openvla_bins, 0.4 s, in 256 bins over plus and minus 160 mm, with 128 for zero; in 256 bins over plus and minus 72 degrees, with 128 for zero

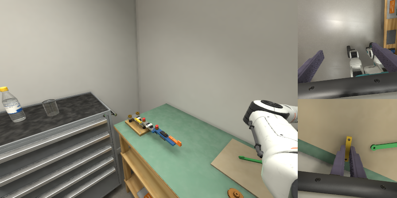R 637 295 567, 0 90 43, -84 -23 49, 12. L -343 192 160, 0 91 42, 77 -27 58, 128. Base. Head -40 25. Camera 560, 0 -91 -42

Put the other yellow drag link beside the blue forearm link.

126 122 126 128 128 128 0 128 128 128 128 128 128 255 128 128 128 128 128
